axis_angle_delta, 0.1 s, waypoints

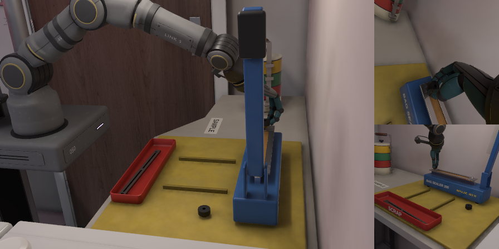R 654 76 117, 0 0 -100, 85 53 0, 18, tips 12 25 104, 18 54 105, 4 56 104. Base. Camera 716 -824 491, -26 89 -39, 97 25 -7

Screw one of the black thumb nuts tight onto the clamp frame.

position: 0.0 0.0 -0.4; rotation: 0.00 0.02 -1.00 24.3; gripper: 0.3; thumb: 0.2 2.1 -0.8; index: -0.1 -1.4 -0.5; middle: 0.0 -0.6 -0.1
base: 0.0 0.0 0.0
